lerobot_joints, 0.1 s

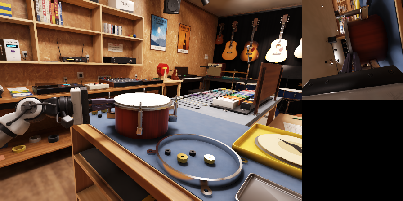R joints -96 24 77 125 -66 -41 -62, 771 102 115, 93 -36 2, 2 -1 -100, 6. Torso joints 585. Base. Camera 481 -369 263, 70 67 -24, 70 -71 5
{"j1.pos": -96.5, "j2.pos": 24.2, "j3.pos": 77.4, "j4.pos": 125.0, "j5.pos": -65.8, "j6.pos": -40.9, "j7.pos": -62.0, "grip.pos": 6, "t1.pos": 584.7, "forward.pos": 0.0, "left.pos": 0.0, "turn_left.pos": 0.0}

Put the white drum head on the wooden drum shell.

{"j1.pos": -96.4, "j2.pos": 24.3, "j3.pos": 77.3, "j4.pos": 124.9, "j5.pos": -65.8, "j6.pos": -40.9, "j7.pos": -62.0, "grip.pos": 20, "t1.pos": 584.7, "forward.pos": 0.1, "left.pos": 0.0, "turn_left.pos": 0.0}
